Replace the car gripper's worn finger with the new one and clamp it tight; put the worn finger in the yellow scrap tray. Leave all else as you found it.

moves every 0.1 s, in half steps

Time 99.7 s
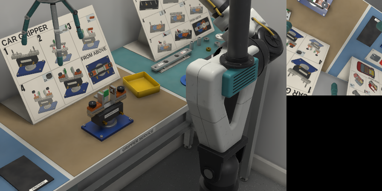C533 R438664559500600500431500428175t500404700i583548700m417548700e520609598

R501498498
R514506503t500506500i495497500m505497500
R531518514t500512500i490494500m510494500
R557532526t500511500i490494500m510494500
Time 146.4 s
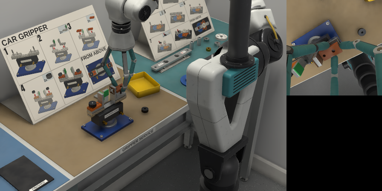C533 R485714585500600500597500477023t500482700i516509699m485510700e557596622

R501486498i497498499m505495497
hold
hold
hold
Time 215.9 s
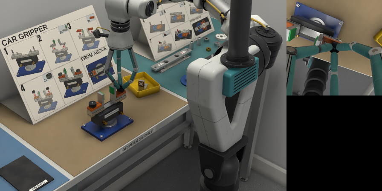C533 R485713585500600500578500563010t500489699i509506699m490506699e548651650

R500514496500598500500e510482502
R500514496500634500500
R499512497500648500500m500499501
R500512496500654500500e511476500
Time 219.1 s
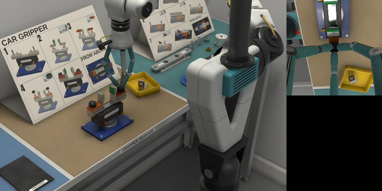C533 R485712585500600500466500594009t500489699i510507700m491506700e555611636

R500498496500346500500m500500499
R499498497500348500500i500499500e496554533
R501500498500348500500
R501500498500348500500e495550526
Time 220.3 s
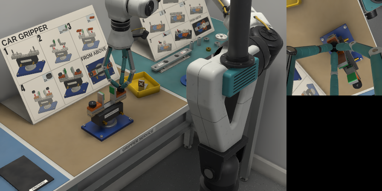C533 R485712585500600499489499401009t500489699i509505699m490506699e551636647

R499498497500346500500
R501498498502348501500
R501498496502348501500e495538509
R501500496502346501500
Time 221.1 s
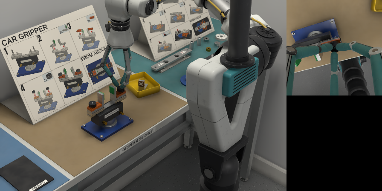C533 R485712585500600500599500511009t500489699i509505699m490506699e548648649

R501500496502354501500
R501500498500396500500
R499498497500444500500
hold
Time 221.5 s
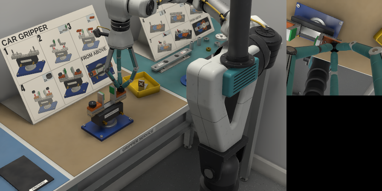C533 R485712585500600500578500563009t500489699i509505699m490506699e547653650

hold
hold
hold
R501514498
R501528498500508500500
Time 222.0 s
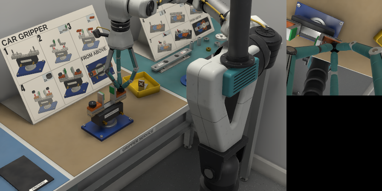C533 R485712585500600500577500563009t500489699i509505699m490506699e547653650

R501528498500546500500e509508505
R500522496500590500500e507492503
R499520497501624498500i500501502e507488503
R499520497499640497500m500500502e506486500
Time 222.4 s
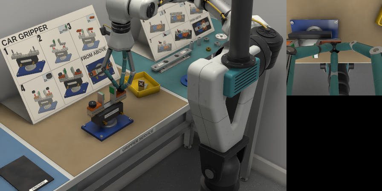C533 R485713585499600500598501518009t500489699i509505698m491505698e548651650

R499520497499644497500t500500501m500500503e508484501
R500520496498644499500i500501503e510486502
R501520496500644500500m499500503e512484502
R501522496500644500500i500502503e512484502
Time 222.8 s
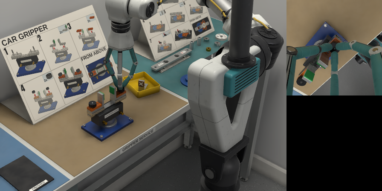C533 R485713585499600500579501439009t500489700i510504699m492505699e549647649

R501522498501644498500e510484502
R499522497499644497500i499503503e509480499
R499522497499642497500m498501503
R501522496500642500500m497501503
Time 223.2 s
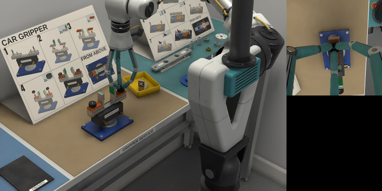C533 R485713585500600500509500400008t500488700i510503699m492505699e550641648

R501522496501644498500i499505502
R501524496501644498500t500501499m496502502e508478496
R501524498499644497500t500502499i499506502e508474495
R501522496501644498500
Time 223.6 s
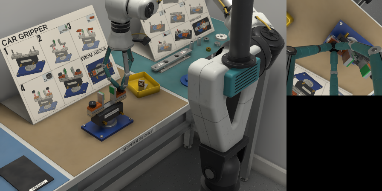C533 R485713585500600500432500426009t500488700i510503699m492504699e551636647

R501522496501644498500i499507503m496503503
R501522496501644498500i499508503
R501522498500644500500t500503499m495503503e508478495
R501522498498640499500t500503499i499510503e511474493
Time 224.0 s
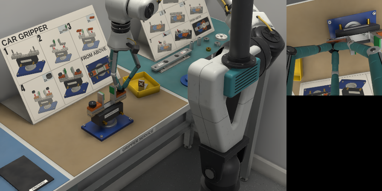C533 R485713585499600500400499500008t500488700i508501699m493507699e552631645

R501522498498614499500i500512503m493501503
R501522498499584497500i501513503m492499503
R500522500499560497500t500503500i502514504
R500522500501552498500t500503499i503514504m491496504
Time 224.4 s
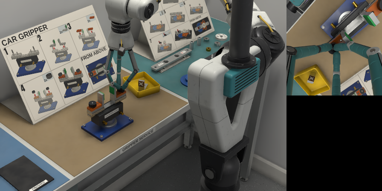C533 R484713584499600500412499548007t500489700i507502699m494510698e553626644

R500522500501550498500i504515504m490495504
R499500497500486500500t500504499i504515504m489495504
Ri505516504m488494504
Ri507513503m488494503
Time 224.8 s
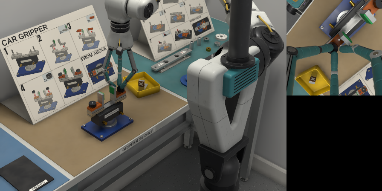C533 R484713584499600500412499547012t500492699i510516702m491505700e553626644

Rt500499500i504501500m490497503
Rt500497501i499491498
R507502498t500493501i502491498m487501503
R511500500501500498500t500489501i506497498m481505502
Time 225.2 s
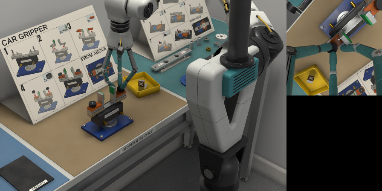C533 R484713585499600500411499546017t500486700i512515701m488503700e553626644

R513498499501510498500t500489500i510498498m477509501
R510498497501528498500i510497498m487508499e509488499
R504496495501544498500i508495499m505503498e505482493
R502496494500552500500t500499500i507493499m510501498
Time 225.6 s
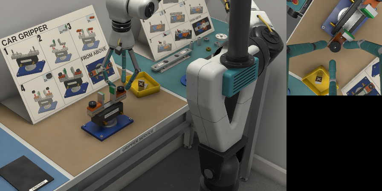C533 R485713585500600500418500557040t500477700i520516699m472512701e554625644

R500502494500546500500i505493500
R500512496500528500500i504494500
R500518496501512498500i502496500m501499500
R500520496i501497501
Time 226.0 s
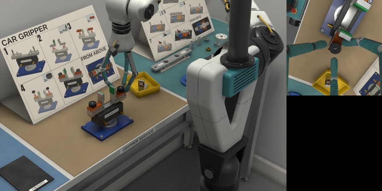C533 R485715585500600500431500572036t500477700i524510698m479512699e553624643

R500514496i500498501m501500500
Ri499498501
hold
Ri499499500
Ri499499500
Ri499499500
Rt500503500i497499500m502499500
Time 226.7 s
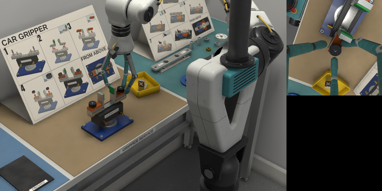C533 R485716585500600500431500572035t500477700i522510700m480512699e553625643

R497498497t500505500i495498500m504497500
Rt500505500i495498500
R497496497t500505500i495498500m504498500
Rt500505500i495498500m504498500
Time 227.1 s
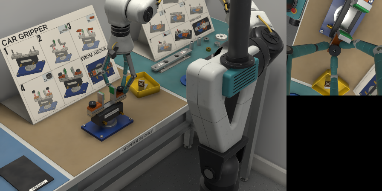C533 R485716585501600500431500572024t500483700i516509700m484509699e552625643

R499498497500504500500t500501500i499500500m504498500
R499498497500508500500t500505498i493496497m506496498
R499498497500510500500t500514494i482490492m517490493
R499498497500512500500t500518494i478488491m521488491
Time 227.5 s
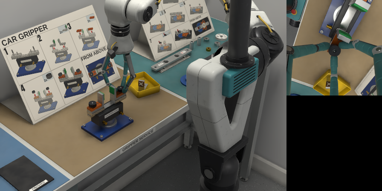C533 R485716585501600500433500574020t500485699i515508699m485508699e552624643

R499498497500512500500
R499496497500512500500i478490491m521488491
R499496497500512500500t500517494i476489491m523487490
R499496497500514500500t500519493i473488489m525485489
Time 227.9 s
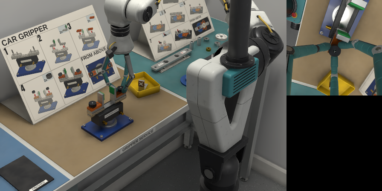C533 R485716584501600500439501579019t500486699i515506699m486509699e552624642

R499496497502514501500t500522491i470487487m528483486
R499496497502516501500i469488487m528482486
R499496497500516500500e505490498
R498496499500516500500t500521492i468489487
